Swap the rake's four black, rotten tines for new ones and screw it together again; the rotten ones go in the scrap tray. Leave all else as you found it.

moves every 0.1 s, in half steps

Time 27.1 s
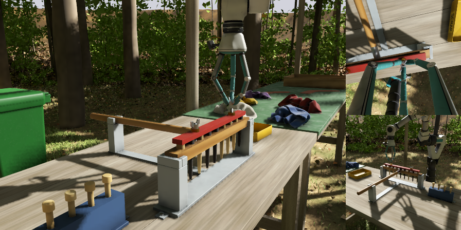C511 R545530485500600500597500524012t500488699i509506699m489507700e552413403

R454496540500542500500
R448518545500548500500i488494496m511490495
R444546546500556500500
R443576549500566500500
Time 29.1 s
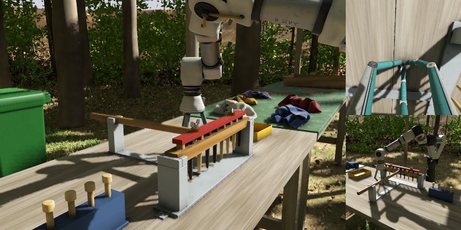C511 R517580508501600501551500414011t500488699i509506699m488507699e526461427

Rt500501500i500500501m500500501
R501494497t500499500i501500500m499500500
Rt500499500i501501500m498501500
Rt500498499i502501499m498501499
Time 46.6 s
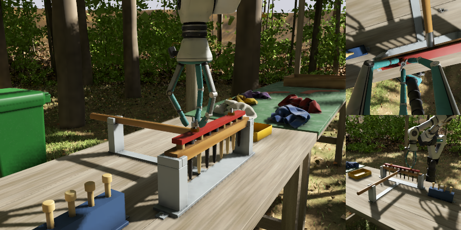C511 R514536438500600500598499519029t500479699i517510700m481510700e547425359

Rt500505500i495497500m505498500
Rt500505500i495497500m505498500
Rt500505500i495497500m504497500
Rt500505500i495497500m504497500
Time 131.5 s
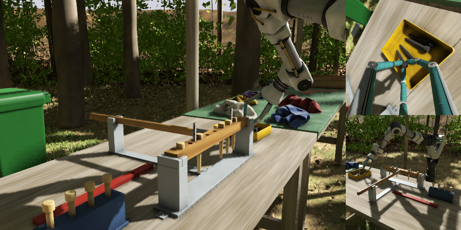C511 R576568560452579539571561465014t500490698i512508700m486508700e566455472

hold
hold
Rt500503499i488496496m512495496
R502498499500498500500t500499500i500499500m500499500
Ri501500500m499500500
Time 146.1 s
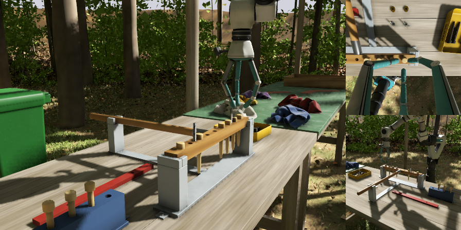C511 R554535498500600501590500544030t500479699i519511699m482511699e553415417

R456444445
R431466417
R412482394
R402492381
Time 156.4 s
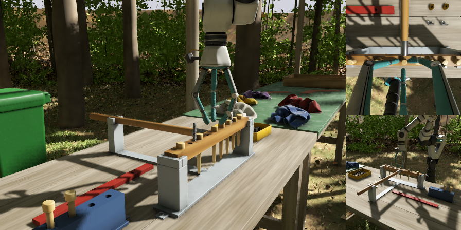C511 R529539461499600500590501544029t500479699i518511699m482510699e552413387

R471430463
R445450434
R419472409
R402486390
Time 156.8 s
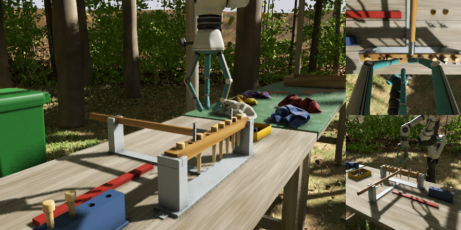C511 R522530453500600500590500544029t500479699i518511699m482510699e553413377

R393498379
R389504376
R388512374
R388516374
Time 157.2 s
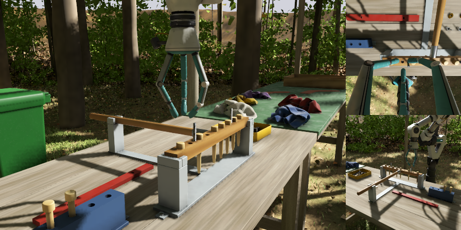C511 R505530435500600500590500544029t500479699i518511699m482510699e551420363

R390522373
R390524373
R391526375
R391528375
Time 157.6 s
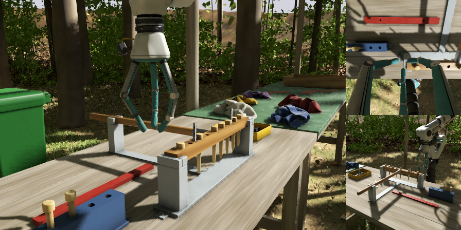C511 R487534415500600500590500544029t500479699i518511699m482510699e548428353

R389528376
R391528375
R389526376
R393528379
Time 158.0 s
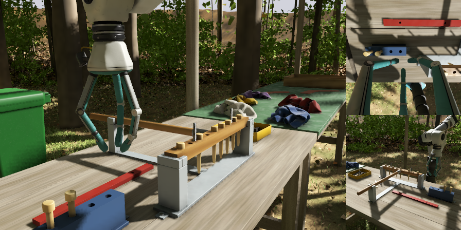C511 R469539396500600500590500544029t500479699i518511699m482510699e544438348

R404534389
R421546408
R449558437
R473564464e473544508
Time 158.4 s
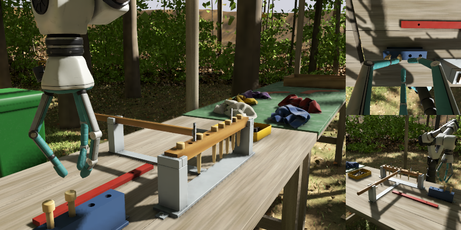C511 R455545381500600500590500544029t500479699i518511699m482510699e538448347

R491558484e476532510
R498546495
R501528497
hold
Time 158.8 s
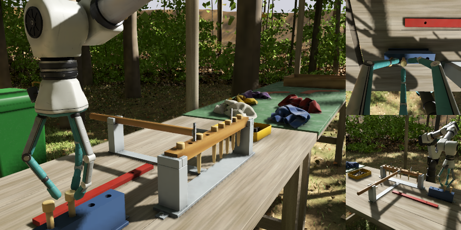C511 R453554379500600500590500544029t500479699i518511699m482510699e536452347

hold
hold
hold
Rt500503500i497498500m503499500
R503498501502500499500t500504500m504498500
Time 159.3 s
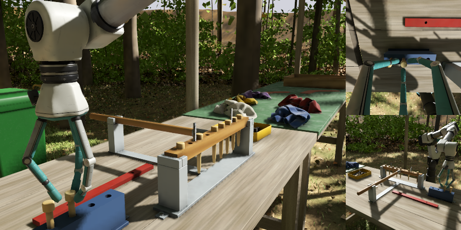C511 R453555379500600500590500544026t500481699i517510699m483510699e536452347

Ri497498500
Rt500504500i497498500m504498500
Rt500504500i497498500m504498500
R504494498i497498500m504498500
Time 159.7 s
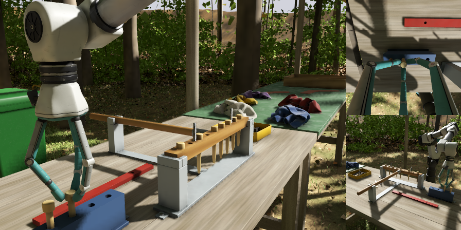C511 R453555380500600500590500544018t500485699i514508699m487508700e536452347

R504474498t500499500i499500500m501499500
R504450498498500501500t500505498i492496497m507495497
R504408498t500511496i485492494m514491494
R504376500t500515495i482489492m519490492
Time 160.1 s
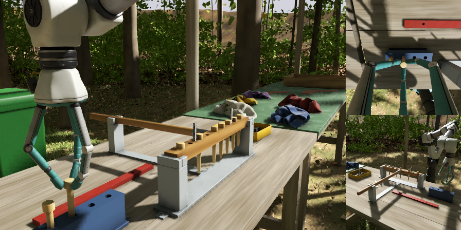C511 R454547380500600500590500544015t500486698i512507699m488507699e537450347

R512356508
R524354520
R544374542
R567398564
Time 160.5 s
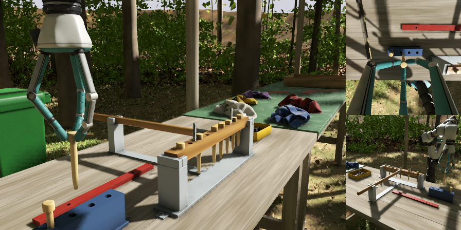C511 R456528382499600500590501544015t500487698i512507699m488507699e542440348

R590426587e539434515
R607442604
R615452613
R619456618
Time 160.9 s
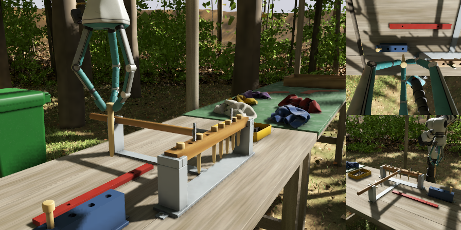C511 R473517400499600499590501544015t500487698i512507699m488507699e550429350

R622460619
R622460619
R622462619e533446545
R622464619e531446552
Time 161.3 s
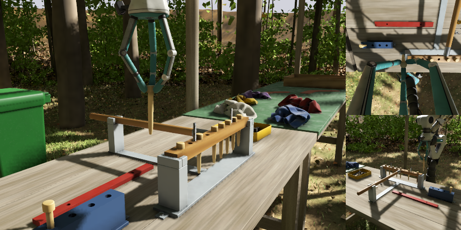C511 R489511416499600499590501544015t500487698i512507699m488507699e556420354

R622466619e529448557
R622470619e527452562
R623480621e523456567
R619494618503500497500e519462573
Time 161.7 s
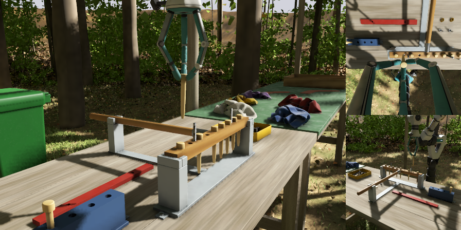C511 R509507438499600499590501544015t500487698i512507699m488507699e562411363

R610514607e510470572
R593532588
R565546559502500499500
R539552533
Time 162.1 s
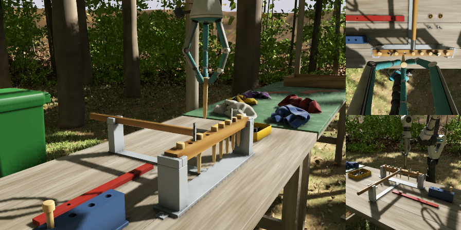C511 R523512451500600499590500544015t500487698i512507699m488507699e564407374

R519542514
R508526503
hold
hold
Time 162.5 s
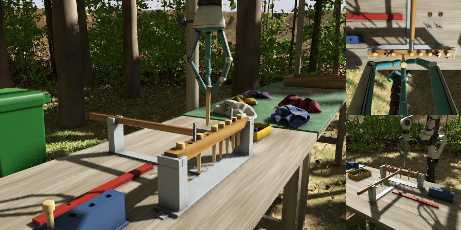C511 R524516453500600500590500544015t500487698i512507699m488507699e562407376

hold
hold
R503516497
R502534495
R502552495
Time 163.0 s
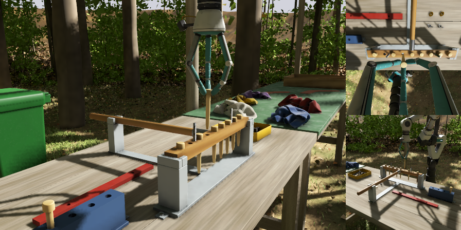C511 R524520452500600500590500544015t500487698i512507699m488507699e562407376

R502564495
R501578497t500512496i482491493m518489492
R501592497
R499598498
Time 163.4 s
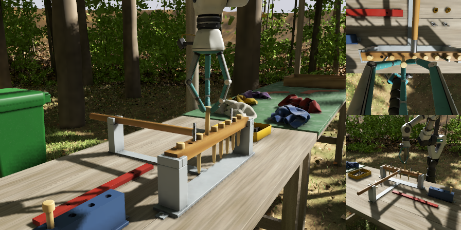C511 R524532452500600500590500544015t500487698i512507699m488507699e558409380

R499594498
R499576498
R501556497
R503534497
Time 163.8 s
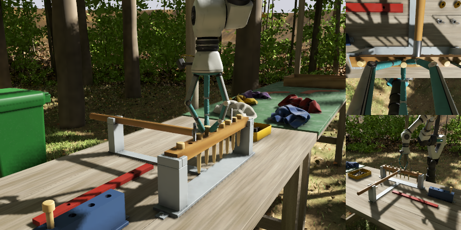C511 R523544452501600500590499544015t500487698i512507699m488507699e553412386

hold
hold
hold
R502498499
hold
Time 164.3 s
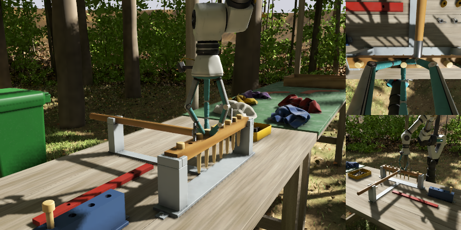C511 R523546452500600500590500544015t500487698i512508699m488507699e552412387

Ri483489493m519490492
hold
hold
hold
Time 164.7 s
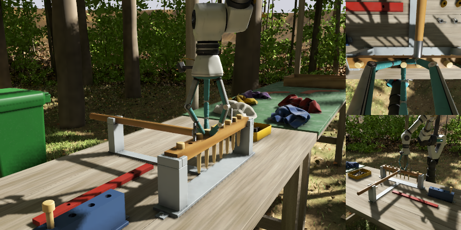C511 R523546452500600500590500544015t500487698i512507699m488507699e552412387

R499498498
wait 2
Rt500509497i487492495m514492494
R502496499t500503499i495497498m505497498
Rt500499500i501500500m499500500
Rt500498500i501500500m499500500
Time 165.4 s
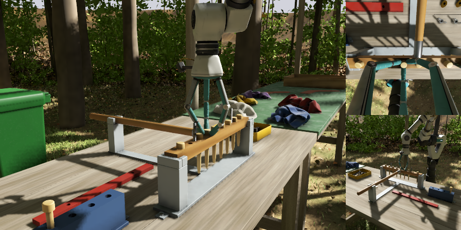C511 R523546452500600500590500544017t500486698i513508699m487508699e552412387

Rt500498500i502500500m499501500
Rt500498500i502501500m499501500
Rt500496500i503502500m497502500
Rt500497500
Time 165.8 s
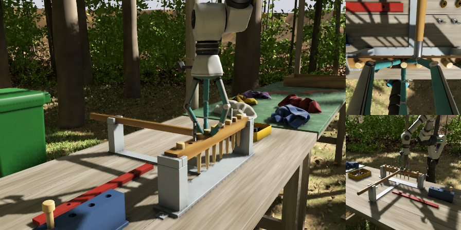C511 R523546452500600500590500544022t500483699i516509699m485509699e552412387

Rt500497500i502501500m497501500
R504486498t500498501m498501500
R502458499i501501500
R501432497
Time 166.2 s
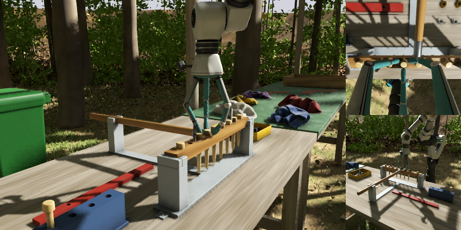C511 R523544452500600500590500544028t500479699i518510699m482511699e553412387

R499414494t500499500
R487418480
R464434457
R438456429
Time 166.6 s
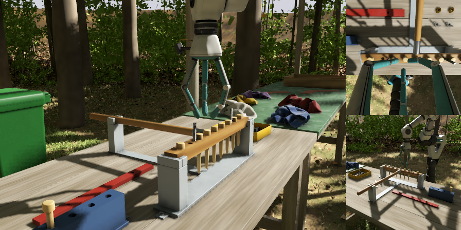C511 R521532450500600500590500544030t500479699i518511699m482511699e557410379

R414478402
R400494386
R392506377
R388514374
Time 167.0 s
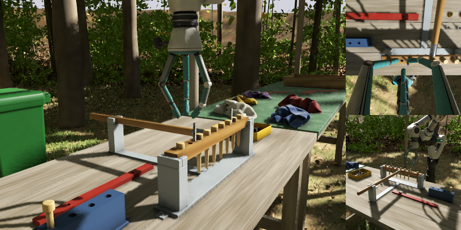C511 R506530434501600501590499544030t500479699i518511699m482511699e555415367

R388518374
R388522374
R388522374
R390524373
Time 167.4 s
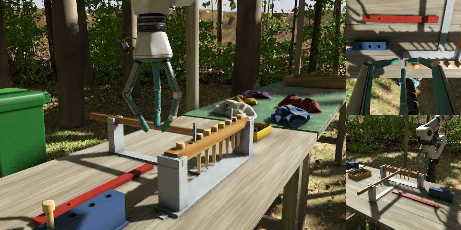C511 R488533415501600501590499544030t500479699i518511699m482511699e551423357

R388524374
R390524373
R388524374
R389524376
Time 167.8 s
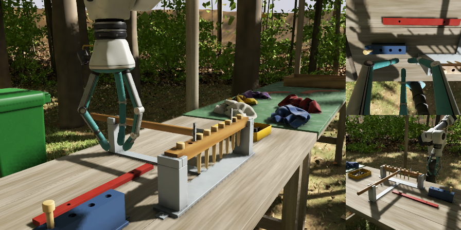C511 R470538396501600501590499544030t500479699i518511699m482511699e546434350

R389522376
R395526380
R407534392
R427546414
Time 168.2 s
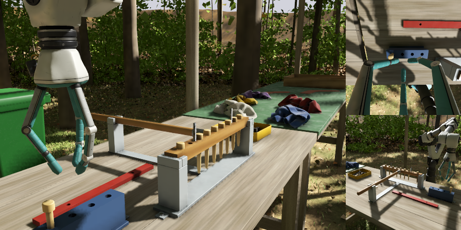C511 R453542378501600501590499544030t500479699i518511699m482511699e538445349

R454558444
R477562468
R492556486
R499542494
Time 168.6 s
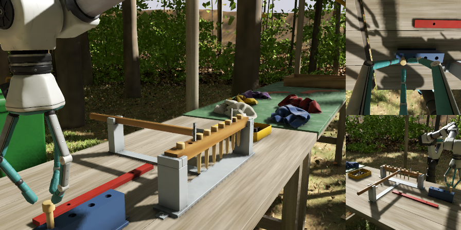C511 R447551370501600500590499544030t500479699i518511699m482511699e534453349

R502524499
hold
hold
R504498498
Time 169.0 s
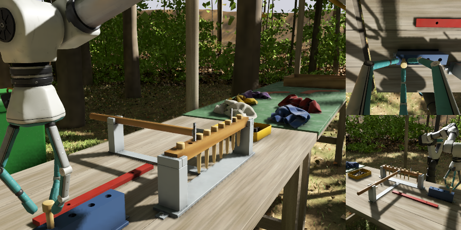C511 R447555370500600500590500544030t500479699i518511699m482511699e534455349

R504498498
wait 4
R504496498
hold
hold
R506494499t500505500i497498500m504497500
hold
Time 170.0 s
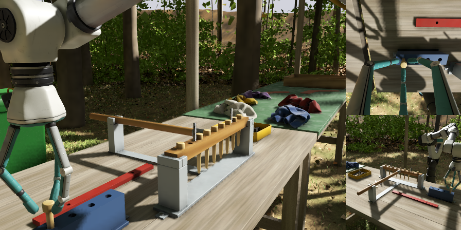C511 R447555370500600500590500544028t500480699i518510699m483510699e534455349

R506494499t500505500i497498500
Rt500505500i497498500m504498500
Rt500505500i497498500m504498500
R504492498t500505500i497498500m504498500
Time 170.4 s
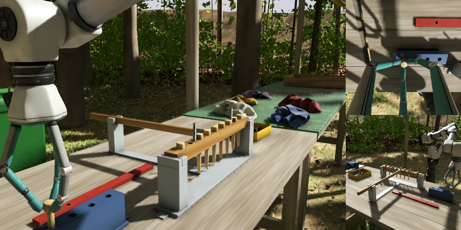C511 R447554370500600500590500544017t500486700i514508699m487508700e534454348

R504476498t500503499i497498499m504498499
R504452498t500508497i489494496m511493496
R504416498t500513495i482489493m518489492
R504386500t500514494i481489492m519488491e512456517
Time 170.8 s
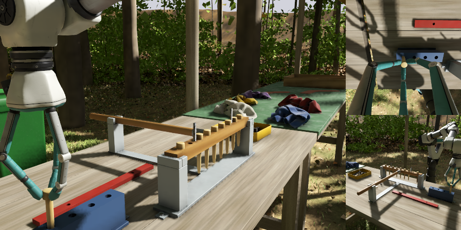C511 R447547370500600500590500544015t500488699i513508699m488507699e535452348

R509364505500498500500t500513495e516446521
R519360514500496500500m518489492e520440522
R536376532500494500500e528436518
R556398552500492500500
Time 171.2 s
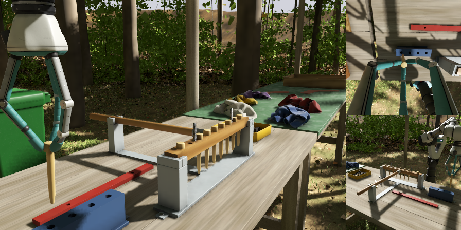C511 R450527373500600500589500546014t500488698i513508699m488507699e539442350

R580426574500490500500
R597446593500488500500
R610458602500488500500
R615464609500488500500
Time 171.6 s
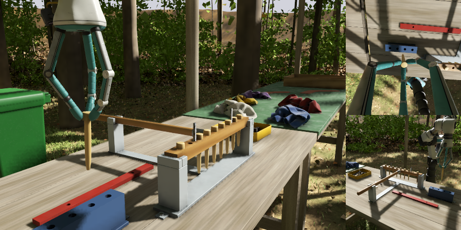C511 R464518387499600500586501551014t500488698i513508699m488507699e548430351

R618466610499488498500
R618468610501488497500
R618468610501488497500
R618468610502488499500e544440542
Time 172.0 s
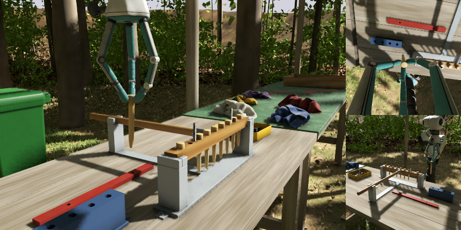C511 R482513405500600499583501556014t500488698i513508699m488507699e556420353

R618468610502488499500
R618468610500488500500
R615470609502488499500t500512496i481490492m519490492
R611476604499488498500
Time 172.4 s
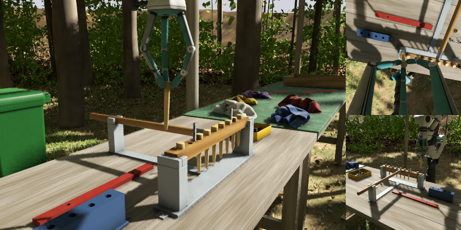C511 R500509422499600500579501561014t500488699i513508699m489507699e565411361

R596496589502490499500
R576518569502492499500
R549538542502494499500
R527548521
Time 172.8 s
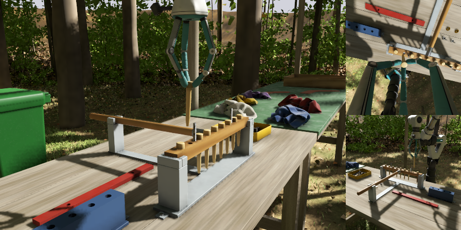C511 R511512433499600500576501565014t500488699i513508699m489507699e568406367

R512540508
R507526501
hold
hold
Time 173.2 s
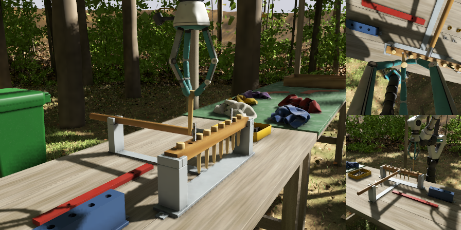C511 R512516434500600500576500565014t500488699i513508699m489507699e567406369

hold
Ri480491492
hold
hold
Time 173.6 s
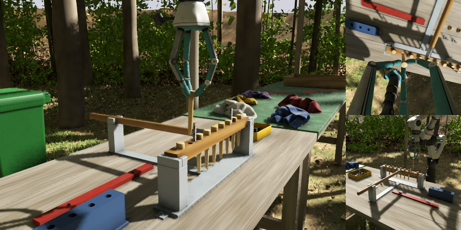C511 R512516434500600500576500565014t500488698i513508699m488507699e567406369

R505514498
R507534497
R507552495
R503564497
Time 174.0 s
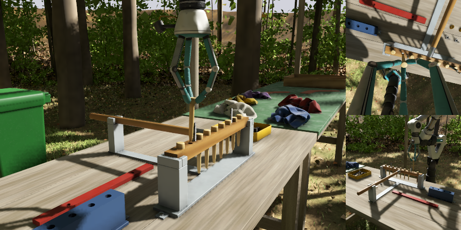C511 R512522434500600500576500565014t500488698i513508699m488507699e566407369

R500578496
R498592496
R496598495
R496596495500500500500
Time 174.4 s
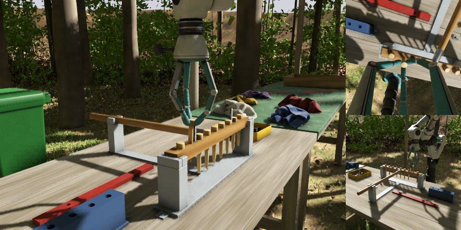C511 R511536433500600500576500565014t500488698i513508699m488507699e560409373

R496578495
R500556496
R500532496
hold
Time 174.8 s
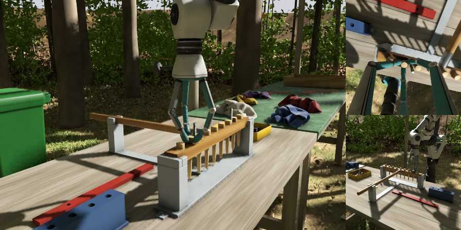C511 R511545433500600500576500565014t500488698i513508699m488507699e555412378

hold
hold
hold
R504498498
hold
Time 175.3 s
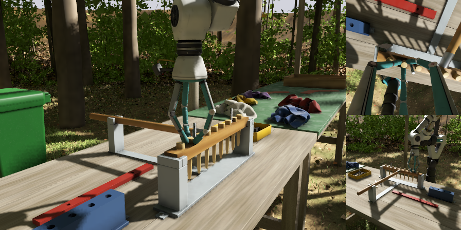C511 R511546433500600500576500565014t500488698i513508699m488507699e555412378

Rt500506498i490495496m510495496
Rt500501500i500500501m500500501
Rt500499500i501500500m499500500
Rt500498500i501501500m499501500
